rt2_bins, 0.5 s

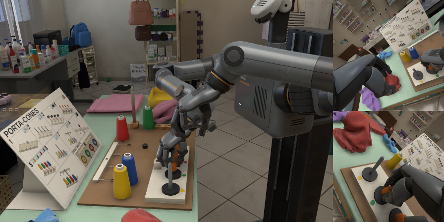R 458 52 73, 2 -1 -100, 100 2 2, 17, tips 17 30 123, 25 62 125, 6 64 124, -14 43 57. L 461 219 271, 0 1 -100, -97 25 0, 34, tips 17 -21 124, 26 -72 124, 6 -73 125, -13 -40 66. Camera 749 888 623, -29 -88 -37, -95 32 -3

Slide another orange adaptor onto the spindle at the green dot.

0 128 128 116 128 128 128 250 128 128 128 128 128 128 128 128 128 128 128 128 128 128 128 128 128 128 164 128 128 128 128 128 128 128 128 128 128 128 128
